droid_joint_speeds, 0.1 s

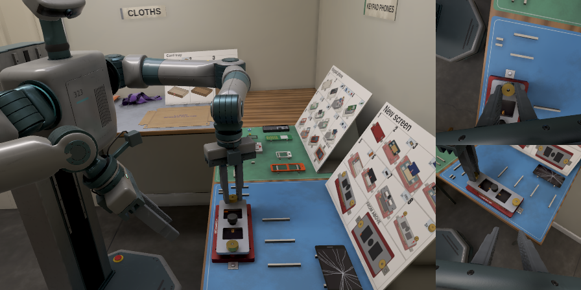R joints 120 84 -118 135 -94 58 14, 493 -337 132, 42 33 -85, 63 -78 0, 42. L joints 88 6 -91 90 -92 89 -155, 571 -82 48, 0 0 -100, 86 51 0, 26. Torso joints 636. Camera 770 -853 576, -26 87 -42, 96 26 -7

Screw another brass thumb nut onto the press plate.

[0.00, 0.00, 0.00, 0.00, 0.00, 0.00, 0.00, 0.67, 0.00, 0.00, 0.00, 0.01, 0.00, 0.00, -0.02, 0.87, 0.000]
